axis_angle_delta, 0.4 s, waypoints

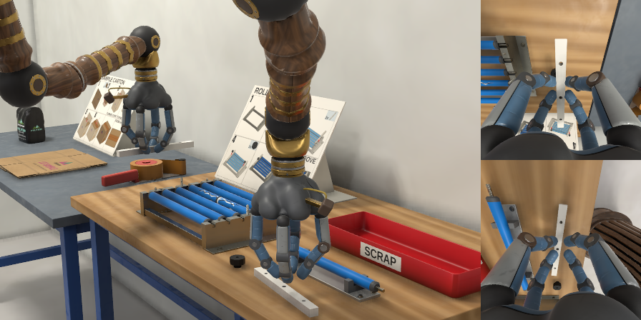R 470 -332 62, 1 0 -100, -71 71 0, 25, tips 0 -23 179, 22 0 179, 0 22 179, -22 0 178. L 572 459 141, 0 0 -100, -71 70 0, 26, tips 0 23 177, 23 0 177, 1 -23 177, -22 1 177. Base. Camera -309 -1430 582, 51 83 -23, 85 -53 -2

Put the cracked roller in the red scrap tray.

right position: 0.8 3.0 7.5; rotation: 0.23 0.96 -0.15 0.2; gripper: 4.4; thumb: 0.0 -0.9 0.0; index: 1.0 0.0 0.0; middle: 0.0 1.0 0.0; ring: -1.1 0.0 0.0
left position: -0.1 0.0 0.1; rotation: -0.18 -0.98 0.08 0.1; gripper: 1.1; thumb: 0.0 -0.8 -0.4; index: -0.8 0.7 -0.3; middle: -0.6 0.8 -0.4; ring: 0.8 -0.6 -0.4
base: 0.0 0.0 0.0
